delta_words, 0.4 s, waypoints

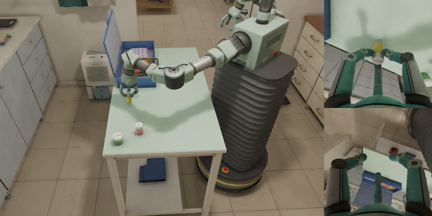R 454 776 1756, -32 93 16, -22 9 -97, 60, tips 0 -38 147, 33 19 147, -33 19 147. L -198 930 1183, -12 99 3, 88 12 -46, 25, tips 0 20 147, 17 -10 146, -19 -11 147. Base. Camera 1855, 0 66 75, 100 1 0

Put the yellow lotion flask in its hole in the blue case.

R right 0 tipaway 0 open 1t500500500i500500500m500500500 L left 10 up 57 away 52 close 15t500493498i493504497m508505497 B500500500
